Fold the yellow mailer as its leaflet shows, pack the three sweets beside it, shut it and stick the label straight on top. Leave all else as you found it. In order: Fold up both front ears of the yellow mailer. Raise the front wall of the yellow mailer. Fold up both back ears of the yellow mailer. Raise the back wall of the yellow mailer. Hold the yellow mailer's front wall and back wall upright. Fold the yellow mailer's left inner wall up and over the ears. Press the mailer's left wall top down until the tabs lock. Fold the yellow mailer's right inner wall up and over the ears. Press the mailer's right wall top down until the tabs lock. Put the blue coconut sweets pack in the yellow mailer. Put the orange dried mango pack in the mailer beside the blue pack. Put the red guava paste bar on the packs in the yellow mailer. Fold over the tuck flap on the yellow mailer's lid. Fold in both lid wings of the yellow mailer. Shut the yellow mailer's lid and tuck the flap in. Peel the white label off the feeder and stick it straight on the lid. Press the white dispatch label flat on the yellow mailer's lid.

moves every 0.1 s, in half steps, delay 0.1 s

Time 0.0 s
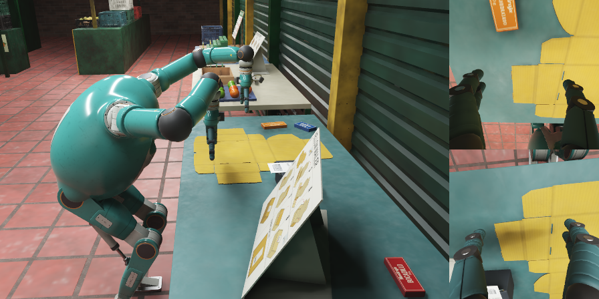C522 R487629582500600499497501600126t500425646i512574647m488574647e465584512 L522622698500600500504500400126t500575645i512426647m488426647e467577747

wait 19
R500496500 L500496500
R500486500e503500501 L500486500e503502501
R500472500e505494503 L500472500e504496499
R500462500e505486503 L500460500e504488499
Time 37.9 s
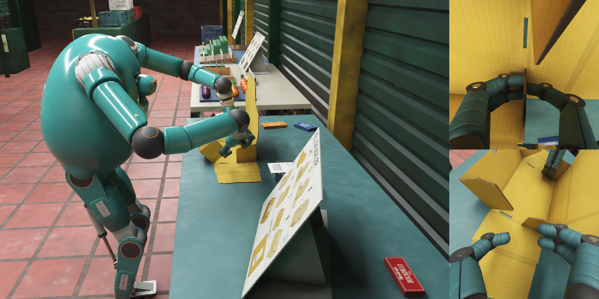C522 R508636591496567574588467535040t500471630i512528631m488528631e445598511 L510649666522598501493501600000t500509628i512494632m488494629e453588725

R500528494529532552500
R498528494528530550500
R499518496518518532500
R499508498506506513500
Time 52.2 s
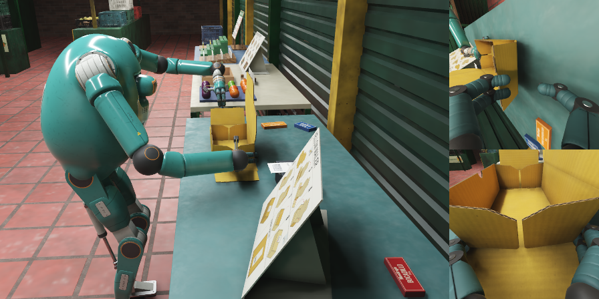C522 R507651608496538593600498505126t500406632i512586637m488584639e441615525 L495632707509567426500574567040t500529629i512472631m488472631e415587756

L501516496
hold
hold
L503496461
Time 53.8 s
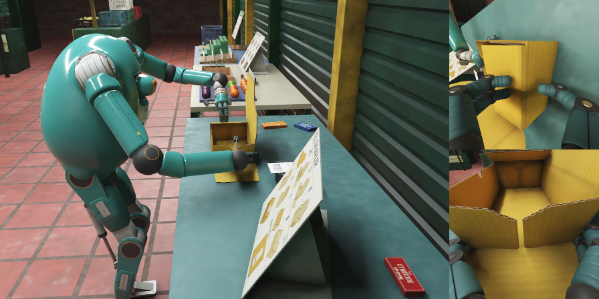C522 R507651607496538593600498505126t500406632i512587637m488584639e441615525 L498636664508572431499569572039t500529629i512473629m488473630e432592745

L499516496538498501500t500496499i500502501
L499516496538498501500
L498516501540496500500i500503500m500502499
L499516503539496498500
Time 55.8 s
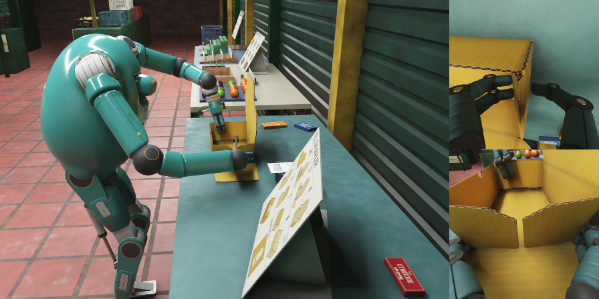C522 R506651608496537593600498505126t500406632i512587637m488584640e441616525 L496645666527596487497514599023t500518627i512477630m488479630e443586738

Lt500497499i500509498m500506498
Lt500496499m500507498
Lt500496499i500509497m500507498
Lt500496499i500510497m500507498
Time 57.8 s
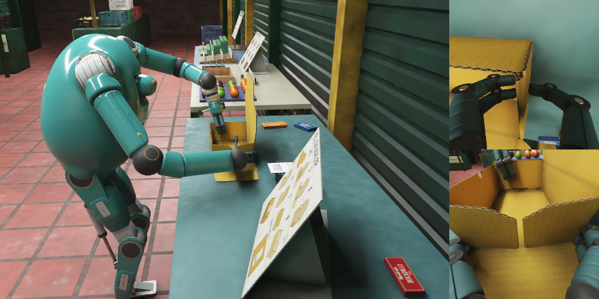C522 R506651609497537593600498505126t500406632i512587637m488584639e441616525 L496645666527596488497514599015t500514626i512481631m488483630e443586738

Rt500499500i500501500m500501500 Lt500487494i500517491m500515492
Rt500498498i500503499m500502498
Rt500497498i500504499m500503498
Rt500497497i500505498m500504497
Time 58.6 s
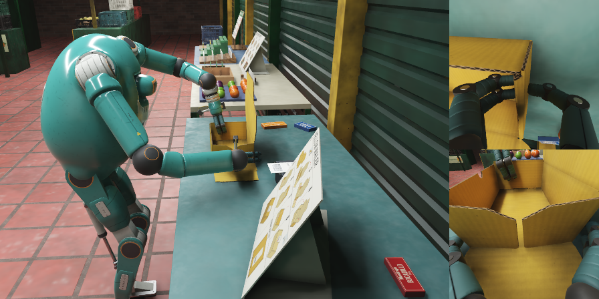C522 R506651609496537593600498505126t500400627i512600630m488601630e441616525 L496645667527596488497513599013t500513626i512482631m488483631e443586738

hold
Ri500501499
R499500498498500501500
R495492476490498503500
R492484454482496503500
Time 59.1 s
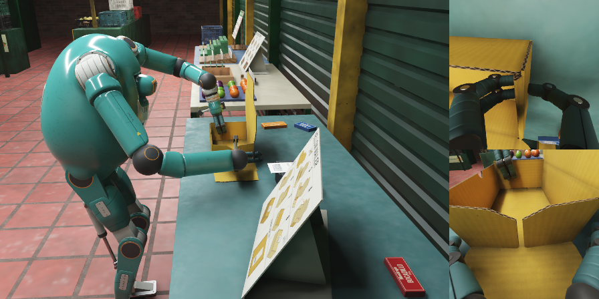C522 R506651607496540592600499505126t500398626i512602629m488602629e441614523 L496645667527596488497513599013t500513626i512482631m488483631e443586738

R492470448484498501500
R494458454492498500500
R497448457
R499448463
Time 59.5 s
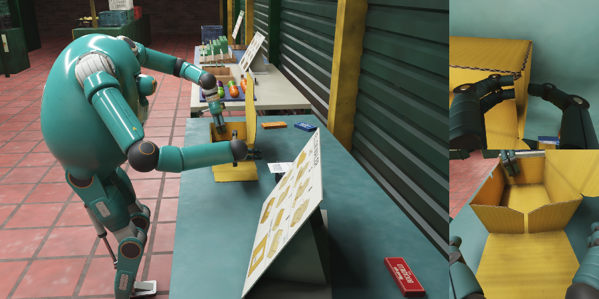C522 R505642596494547588600500507126t500398626i512602629m488602629e440607514 L496645667527596488497513599013t500513626i512482631m488484631e443586739

R501468477
R500488492
Lt500489495m500515491
hold
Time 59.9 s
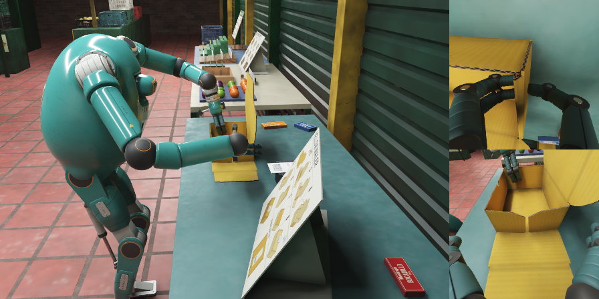C522 R504638593494547588600500507126t500398626i512602629m488602629e440605512 L496645667527596488497513599013t500513626i512482631m488484631e443586739

hold
Rt500504503i500496503m500496503
Rt500512510i500487509m500488509
Rt500521516i500478515m500478515
Rt500522515i500477514m500477514
Rt500516510m500483509
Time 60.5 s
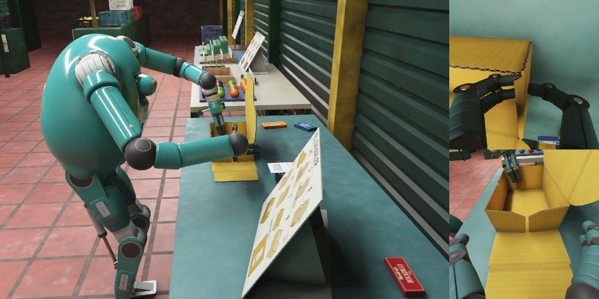C522 R504638593494547588600500507126t500409635i512591637m488591637e440605512 L496645667527596488497513599013t500513626i512482631m488484631e443586738

Ri500491505
Ri500496502m500496502
hold
R500498500497500499500t500505500i500495500m500494500
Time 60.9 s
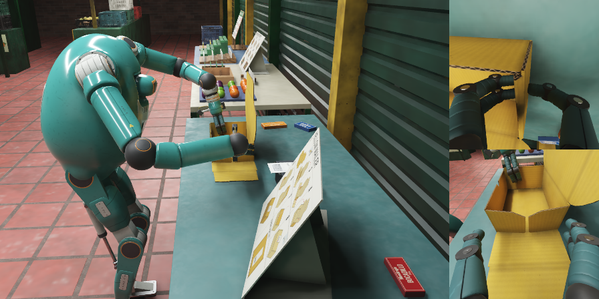C522 R504638593494547588600500507126t500425645i512575646m488574646e440605512 L496645667527596488497513599013t500513626i512482631m488484631e443586738

R501490502491494484500t500512500i500488500m500487500
R501482504482486470500t500512500i500488500m500488500
R499478504478484463500t500510500i500489500m500488500
R499476504478484463500t500507500i500489500m500488500
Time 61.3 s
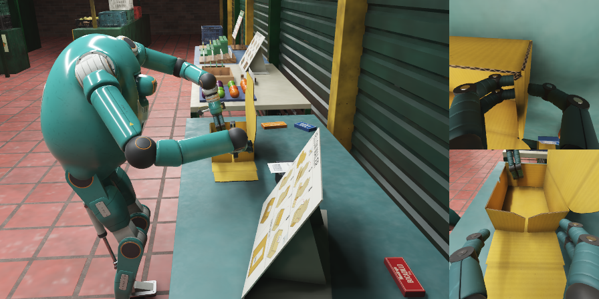C522 R505636593496555583598486514108t500437646i512562647m488561647e441601510 L496645667527596488497513599013t500513626i512483631m488484630e443586738

R499476504480482462500t500505500i500489500m500488500
R499478504478482463500t500505500i500489500m500488500
R499478504478484463500t500507500i500489498m500488495
R499476504478484463500t500508500i500489493m500488490e508466485
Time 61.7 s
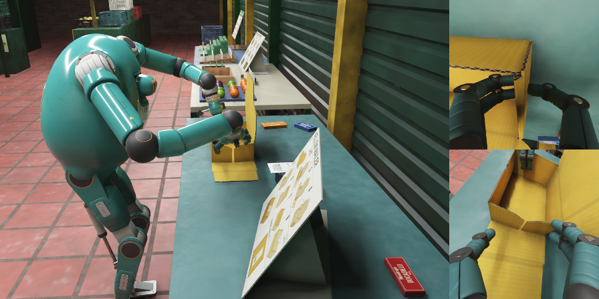C522 R505631594503568573588463530087t500444646i512549647m488547646e442596507 L496645667527596488497513599013t500513626i512483631m488484630e443586738

R497478505478484463500t500509500i500488488m500487485
R499478504480484462500t500509497i500488486m500489489 Lt500490496i500516490m500515490
R497480503480484462500t500509494i500490491m500497494
R497480505478482463500t500509490i500497495m500497498
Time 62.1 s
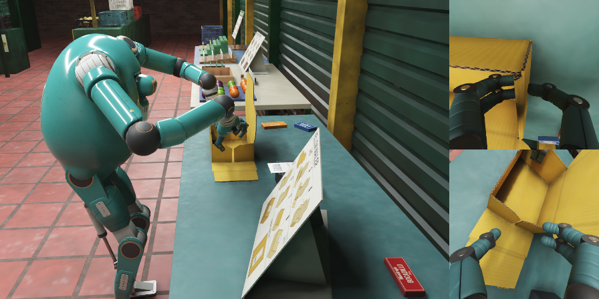C522 R505626595516576563570447547059t500455644i512532633m488530632e443590504 L496645667527596488497513599013t500513626i512483631m488484630e443586738

R499480509479482465500t500513486i500497498
R499480511479482467500t500511490i500498500
R501484516483480472500t500508499i500495499m500496499
R503488524484480476500t500494505i500499500m500499500
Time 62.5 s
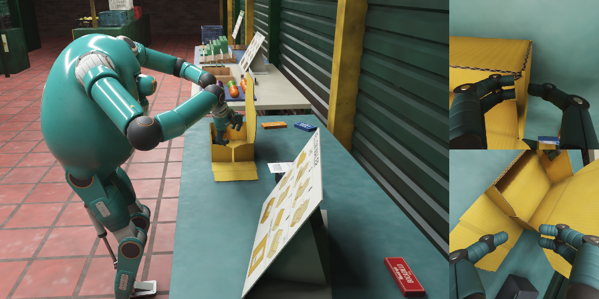C522 R505622596528579554548440564041t500470631i512528631m488529631e446586505 L496645667527596488497513599013t500513626i512483631m488484630e443586738

R504492534484478482500t500497499
R505494542486476488500t500500496
R507498550487472493500t500504495
R508500554489472497500t500503498
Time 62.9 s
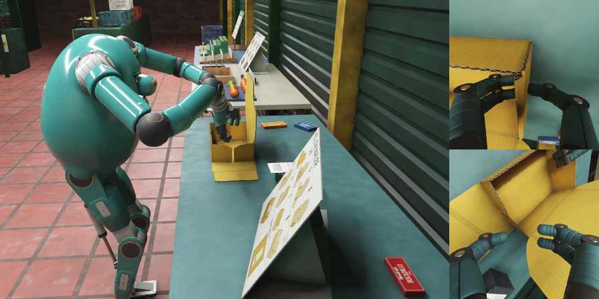C522 R506621604529582550528443577042t500468631i512527630m488527631e454586512 L496645667527596488497513599013t500513626i512483631m488484630e443586738

R510500558489472499500t500506498i500495499m500495499
R510502560489472499500t500501500i500501500m500501500
R511502562487472500500m500501500
R510502560487472500500
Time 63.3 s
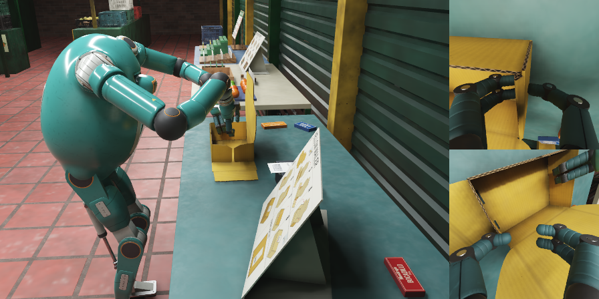C522 R508621616519586548510449586037t500472629i512526630m488526630e464585525 L496645667527596488497513599013t500513626i512483631m488484630e443586738

R508500560490472501500
R508502560490472501500
R510502560489474499500
R508502560489474499500
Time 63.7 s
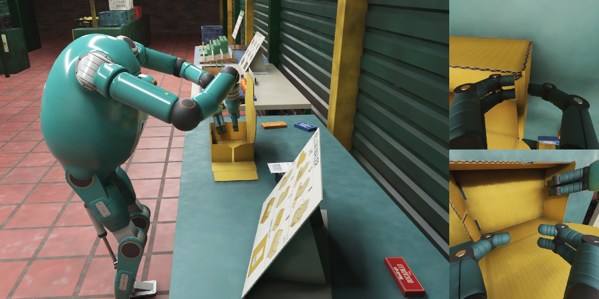C522 R509621627510589544494456590039t500471629i512528630m488527630e471584536 L496645667527596488497513599012t500513626i512483631m488484630e443586738

R508502558492476500500
R506504559494478500500
R505504557494480500500
R503506556496482499500
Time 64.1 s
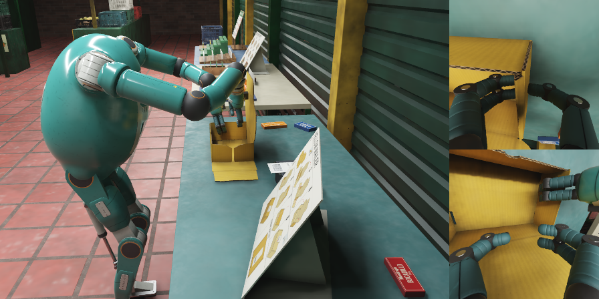C522 R511622642501592539476462589040t500471629i512528630m488527630e477580555 L496645667527596488497513599012t500513626i512483631m488484630e443586738

R502506554497486499500 Lt500490498m500515490
R501506552499488498500
R500506552499488498500
R500508554500488500500
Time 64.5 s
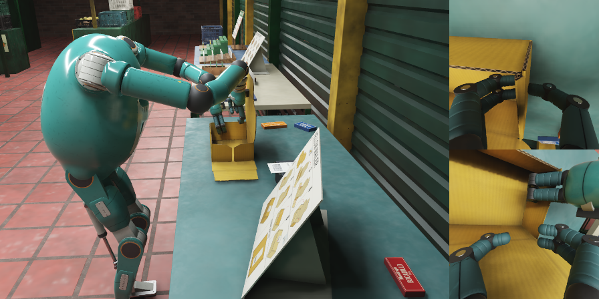C522 R511623652498593537467464587040t500471629i512528630m488527630e478579564 L496645667527596488497513599012t500513627i512483631m488484630e443586738

R500508552500488500500
R500508552502488499500
R500508552501490497500
R500506552499490498500 Lt500489496
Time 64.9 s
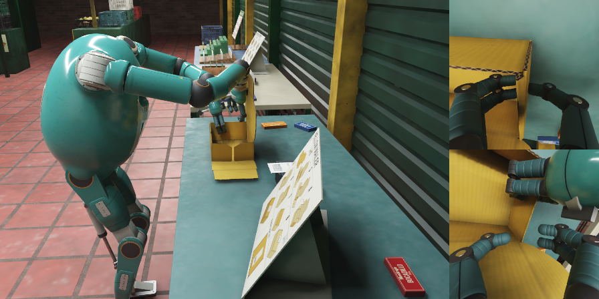C522 R511625663494593537459464584040t500471629i512528630m488527630e477578577 L496645667527596488497513599012t500513627i512484631m488485630e443586738

R500506552500488500500
R501506550500490500500
R501506531501494497500
hold
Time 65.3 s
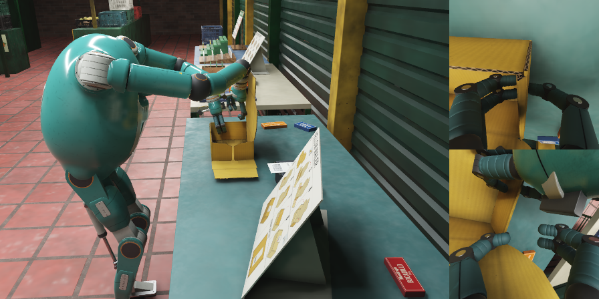C522 R510626675491593536452464580040t500471629i512528630m488527630e474575592 L496645667527596488497513599012t500513628i512484631m488485630e443586738

R502502499500500500500
hold
hold
hold
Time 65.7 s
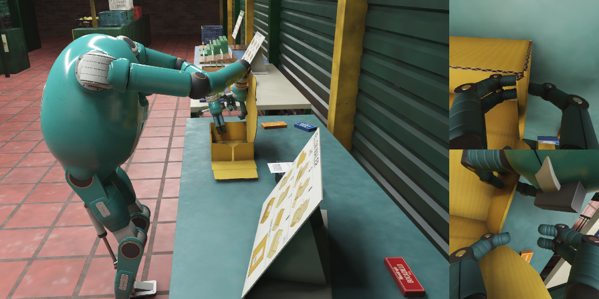C522 R511627676491593536451464580040t500471629i512528630m488527630e474575592 L496645667527596488497513599012t500513628i512484631m488485630e443586739

hold
R499514504 Lt500493498i500513492m500512492
R500528508 Lt500495499i500511493m500510493
R500532506 Lt500497500i500509494m500509494
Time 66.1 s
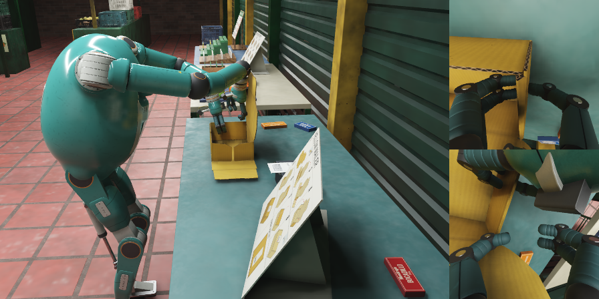C522 R510629677491593536451464580040t500471629i512528630m488527630e474576594 L496645667527596488497513599012t500513628i512484631m488485630e443586738

R501524502 Lt500498500i500508494m500508494
R499522498 Lt500498500i500507495m500506495
R499528496 L500504500500500500500t500498500i500506496m500505496
R499534496t500497503 L500506500509500501500i500505497m500504498
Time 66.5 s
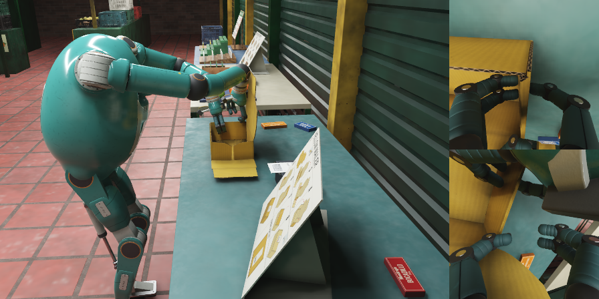C522 R511632676493593536451465580036t500475626i512528630m488527630e473577594 L496645667527596488497513599013t500515628i512485629m488486628e443586738

R497538497t500495505 L502508499519500500500t500496500i500505498
R496536499t500492507 L502508499521500502500
Rt500490508 L502508499524502503500m500502500
Rt500488509 L503506497523502501500t500496499i500502500m500502500
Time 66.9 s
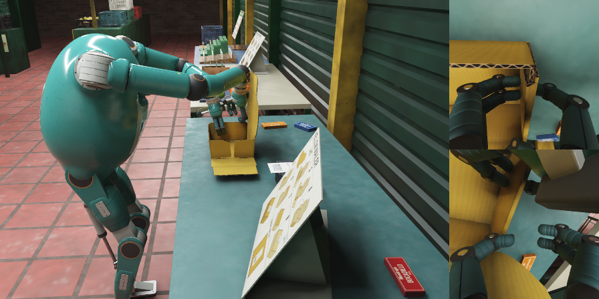C522 R511633676494594535450467580033t500478624i512528630m488527630e473577594 L496647668525597503497498600008t500514629i512489627m488489627e448586733

Rt500487510 L503504497521500502500t500496498m500501501
Rt500485510 L503502497513500500500t500495498i500502501m500501501
Rt500485510 Lm500501501
Rt500484510
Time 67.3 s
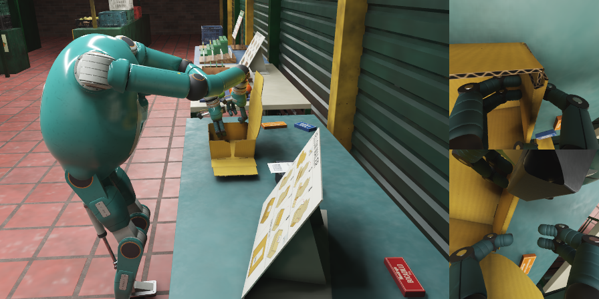C522 R511632676494594534450467580035t500475626i512528630m488527630e473577595 L496648668525596513497487599007t500513628i512489628m488490628e452586729

Rt500484510 Lm500502500
L504502501t500495498
hold
Lt500494498
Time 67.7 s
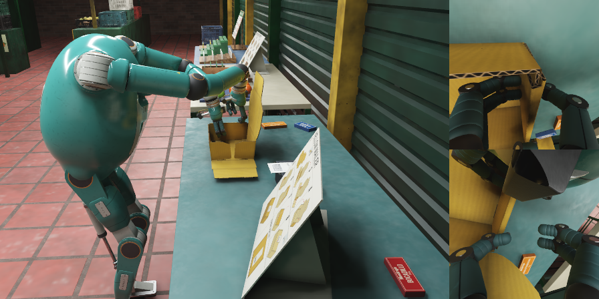C522 R511632676494594534450468581039t500472629i512528630m488527630e473577595 L496647668525596513497488599007t500513629i512489629m488490629e452586729

Li500503500
Lt500495498i500502500
Lt500498499i500501500m500501500
Lt500501500i500500499m500500499
Lt500502500i500498500m500498500
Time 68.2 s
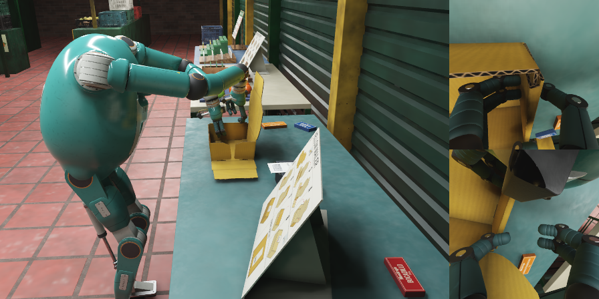C522 R510632676495594534450468581039t500471629i512528630m488527630e473577595 L496647668525596513497488599007t500513629i512488630m488490629e452586729

Lt500503500i500497500m500497500
L504502501t500504500i500495500m500495500
Lt500505500i500495501m500495501
Lm500495501
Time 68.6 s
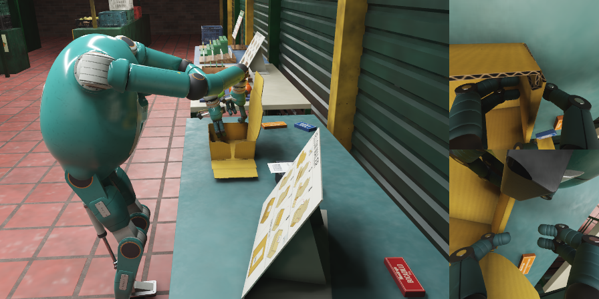C522 R511632676495594534450468581039t500471630i512528630m488527630e473577595 L496648668525596513497487599014t500517629i512484629m488486629e452587729

hold
Lm500498501
hold
L504498501487500500500
L504494499475500499500
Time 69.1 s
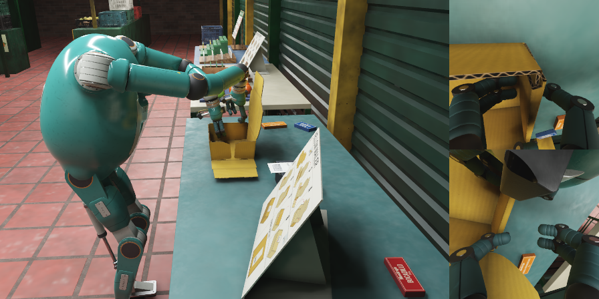C522 R511632676494594534450468581039t500471630i512528630m488527630e473577595 L496648668525596513497487599021t500520629i512482630m488482630e452586729

L503494501466500500500
L503494501466500498500
L504496501477500499500
L504500501489500499500
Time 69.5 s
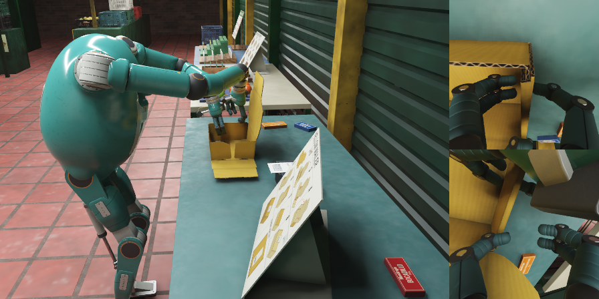C522 R511632676494594534450468581039t500471630i512528630m488527630e473577595 L496646667526596490497511599021t500520629i512482630m488482630e443587738

hold
hold
hold
hold
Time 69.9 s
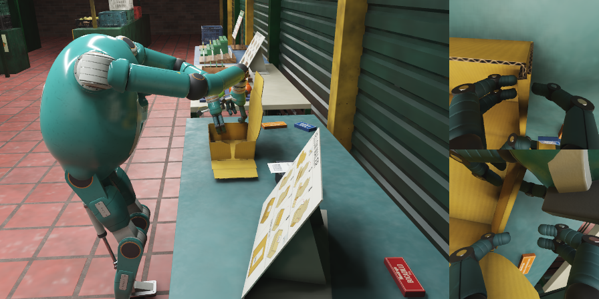C522 R511632676494594534450468581039t500471630i512528630m488527630e473577595 L496646667527596488497513599021t500520629i512482630m488482630e443587739

hold
L507504502
hold
Rt500487506 L505504503
hold
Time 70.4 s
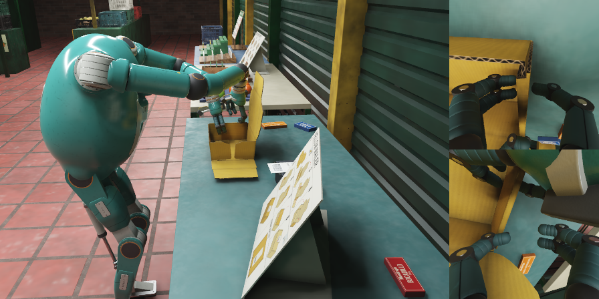C522 R511632676494594534450468581039t500471630i512528630m488527630e473577595 L496646667527596488497513599021t500520629i512482630m488482630e443587738

hold
Lt500495500i500504500m500505500
hold
Lt500495500i500505500m500505500
Li500505500m500505500
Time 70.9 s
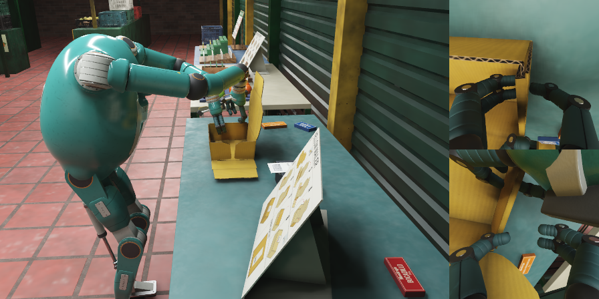C522 R510632676494594534450468581040t500471630i512528630m488527630e473577595 L496646667527596488497513599012t500515629i512486630m488486630e443587739

Lt500502500i500505500m500505500
Rt500488506 Lt500503500i500505500m500505500
Li500505500m500502500
Li500505500m500499500
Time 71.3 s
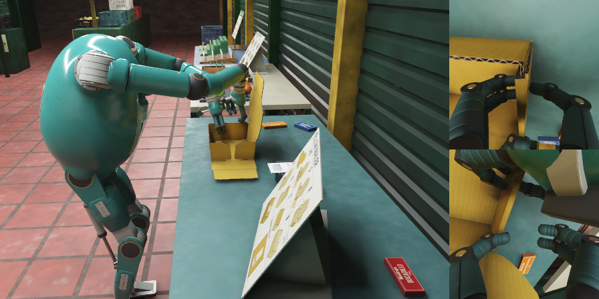C522 R511632676494594534450468581040t500471630i512528630m488527630e473577595 L496646667527596488497513599009t500517629i512491631m488491631e443587738

Lt500496499i500502499m500503499
Lt500489494i500506495m500508495
Lt500483490i500511492m500513492
Lt500484490i500513492m500513492
Rt500489506 L504504501504500501500t500483490i500514492m500514492
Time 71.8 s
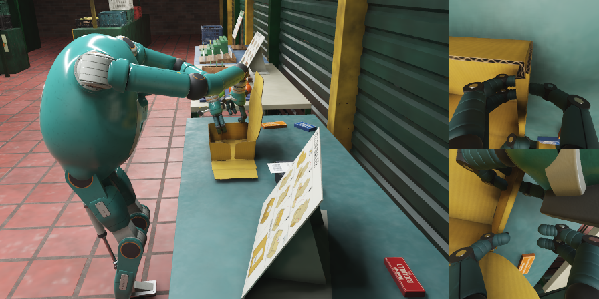C522 R511632677494594534450468581040t500471630i512528630m488527630e473577595 L496646667527596488497513599005t500514628i512492630m488492630e443587738

L504506501513500502500m500515492
L504508499520500502500
L504512501524500503500
L504514501524502503500
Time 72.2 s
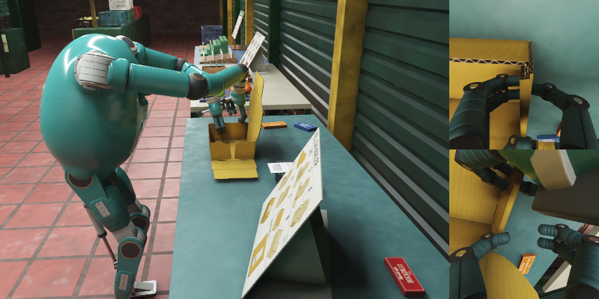C522 R511632676495594534450468581040t500471630i512528630m488527630e473577595 L496646667526596499496502600004t500514629i512492630m488493630e448586733

L503516503524500503500
L504518505520500502500
Rt500490506
hold
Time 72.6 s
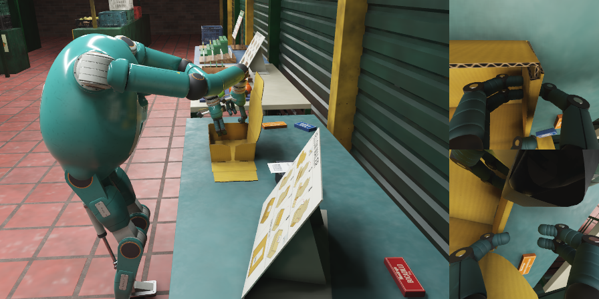C522 R511632676495594534450468581040t500470630i512528630m488527630e473577595 L496646667526596512497488599005t500514629i512492629m488493629e452586728

Lt500482488m500513493
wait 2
Rt500491505 L505504503500500500500
hold
Rt500491506
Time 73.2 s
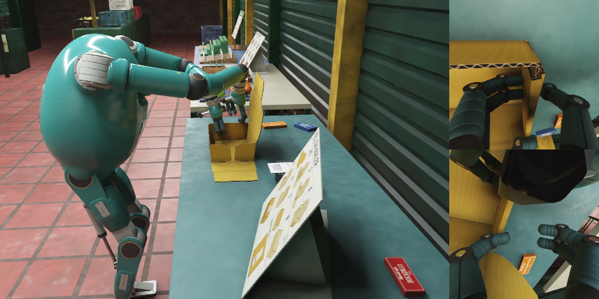C522 R511632676495594534450468581040t500470630i512528630m488527630e473577595 L496646667526596512496489599005t500514630i512492630m488493630e452586729

hold
L504502501500500500500
Lt500482487
Rt500491506
L504504501
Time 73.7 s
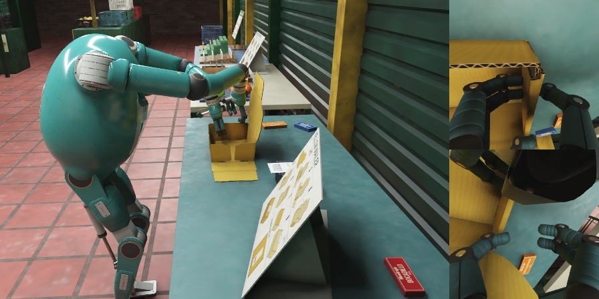C522 R511632676495594534451468581040t500471629i512528630m488527630e473577594 L496646667526596511496490599005t500514630i512492630m488493630e452586729

Rt500492506 L504502501500500500500
hold
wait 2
Lt500485489i500511494m500511494
Lt500494496i500504498m500504498
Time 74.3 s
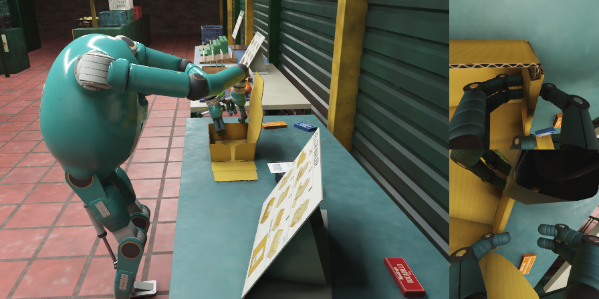C522 R511632676495594534451468581039t500471629i512528630m488527630e473577594 L496646667527596511496490599005t500514630i512492630m488493630e451586729

Lt500501500i500499500m500499500
Lt500502500i500498500m500498500
Lt500503500i500497500m500496500
Lt500503499i500496500m500495500
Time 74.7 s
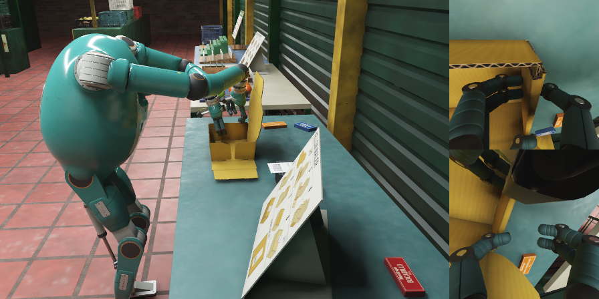C522 R511632676494594534450468581039t500472629i512528630m488527630e473577594 L496646667527596511496490599010t500518630i512490630m488491630e451586729

L503504501t500506500i500491500m500491500
Rt500490506 Lm500492500
Lt500501499
Rt500489506 Lt500498499
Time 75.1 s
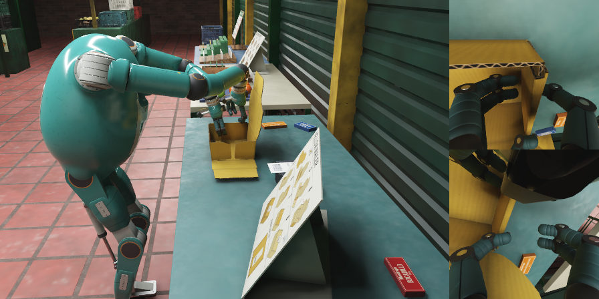C522 R511632676494594534450468581038t500472629i512528630m488527630e473577595 L496646667527596511496490599023t500522630i512482630m488483630e452586729

L503504501499500503500
L503506503490502503500t500498500
L504510505477502501500
Rt500488506 L502506508468502499500
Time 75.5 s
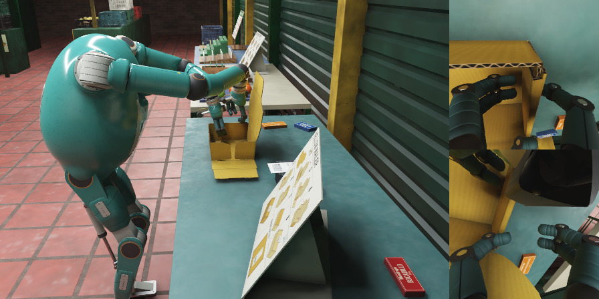C522 R511632676494594534450468581038t500472629i512528630m488527630e473577595 L496646667526597504497497600021t500520629i512481630m488482630e449587732

L504498505466500500500
L505496503479500498500
L504502499491500499500
hold
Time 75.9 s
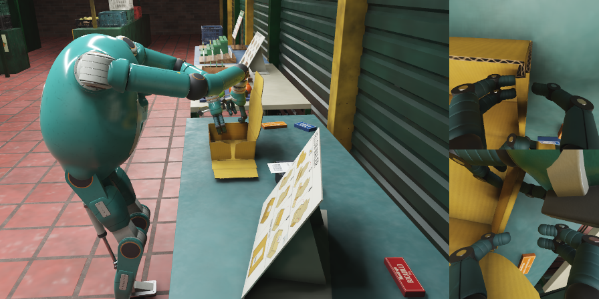C522 R511632676494594534450468581039t500471629i512528630m488527630e473577595 L496646667527596488497513599021t500520629i512481630m488482630e443587738

L503504501
R499538498 Lt500497500i500503500m500503500
Rt500488506 Lt500495500i500505500m500505500
hold
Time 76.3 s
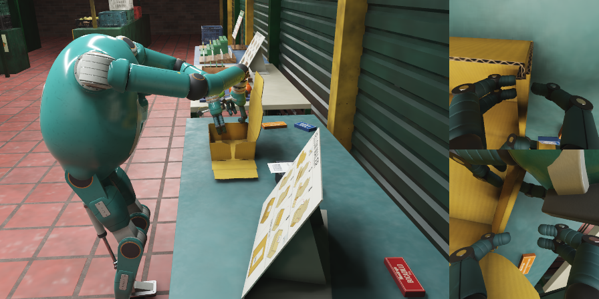C522 R511632676494594534450468581039t500471629i512528630m488527630e473577595 L496646667527595488497513599016t500517629i512484630m488484630e443587738

Lt500496500i500505500m500505500
Lt500502500i500505500m500505500
Li500505500m500505500
Li500505500m500505500
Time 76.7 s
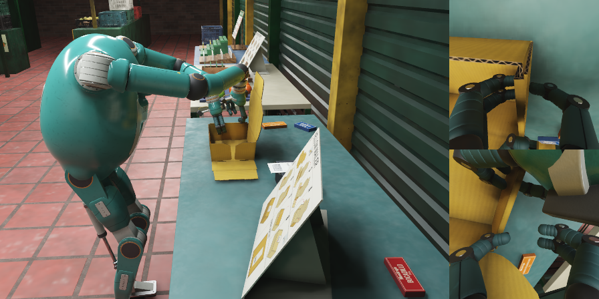C522 R511632676494594534450468581040t500471629i512528630m488527630e473577594 L496646667527595488497513599010t500517629i512489630m488490630e443587738

Li500505500m500505500
Lt500498500i500501500m500501500
Lt500492496i500504497m500504497
Lt500486492i500508494m500508494
